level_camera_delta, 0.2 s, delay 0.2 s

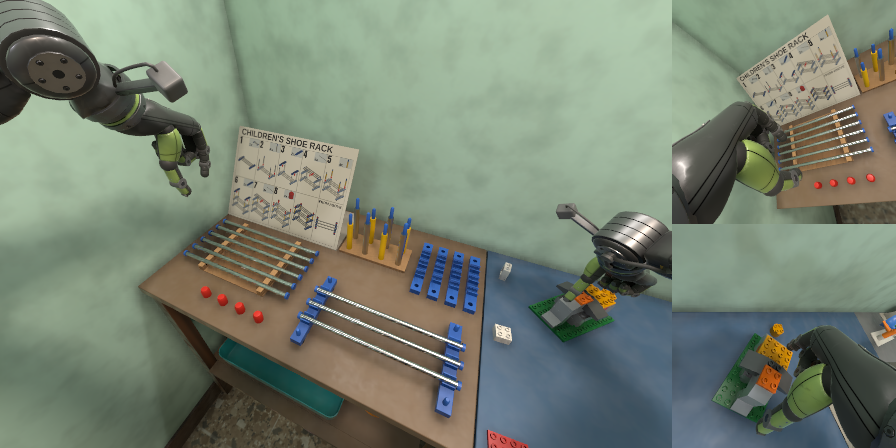R 536 479 351, 0 100 1, 94 0 33, 70, tips 15 -11 123, 15 104 124, 6 43 74, -10 40 66, -21 39 60. L -234 235 393, 0 100 0, -17 0 -99, 25, tips 15 -19 125, 15 -75 125, 6 -44 74, -10 -40 67, -21 -39 59. Base. Camera 599, 0 65 76, 100 0 0

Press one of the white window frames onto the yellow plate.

R474497543500476500470t500523501i500479501m500500500r500500500l500500500 L500500500500500500501t500500500i501500500m500500500r500500500l500500500 B500500500
